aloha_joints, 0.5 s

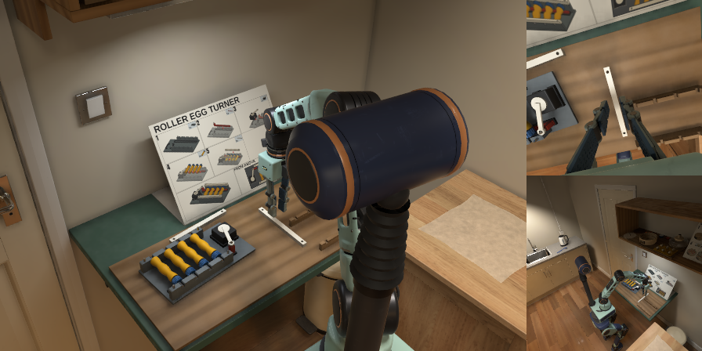R joints 32 30 17 96 -10 56 -14, 510 -171 79, 0 0 -100, 5 -100 0, 25. Torso joints 300. Camera -390 561 1030, 64 -49 -59, -60 -80 1
[0.566, 0.523, 0.298, 1.678, -0.178, 0.972, -0.251, 0.18, 0.300]

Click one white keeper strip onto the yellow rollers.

[0.561, 0.536, 0.291, 1.694, -0.187, 0.940, -0.246, 0.18, 0.300]
